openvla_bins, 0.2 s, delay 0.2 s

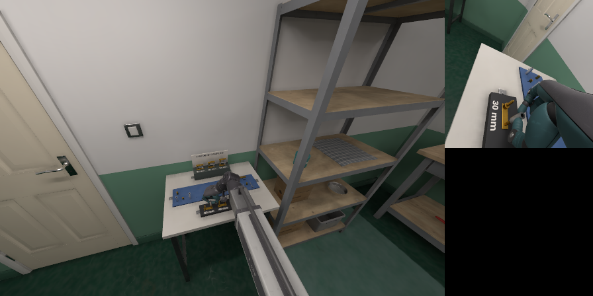R -66 318 857, 1 84 54, -97 -13 22, 0, tips 18 36 104, 19 58 104, 7 33 76, -8 29 70, -17 31 61. Base. Camera 783, 0 -85 -53

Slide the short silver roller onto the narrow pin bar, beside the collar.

128 133 132 128 128 128 0 128 128 128 128 128 128 128 128 128 128 128 128 128 128 128 128 128 128
